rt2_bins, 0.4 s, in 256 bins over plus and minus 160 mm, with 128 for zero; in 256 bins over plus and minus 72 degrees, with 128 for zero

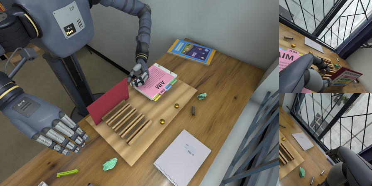R 460 -370 265, 18 1 -98, 98 8 18, 96, tips 15 -12 123, 21 106 124, 4 106 125, -13 107 122, -28 104 102. L 428 -20 108, -22 -95 -21, -97 22 0, 16, tips 15 -31 124, 24 -62 125, 6 -62 125, -10 -40 66, -21 -39 59. Camera 714 -415 630, -33 53 -78, 87 50 -3

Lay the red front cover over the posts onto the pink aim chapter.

0 128 128 128 128 128 128 0 128 128 128 128 128 128 128 128 128 128 128 128 128 128 128 124 109 124 128 128 128 212 128 128 128 128 128 128 128 128 128 128 128 128 128 128 128
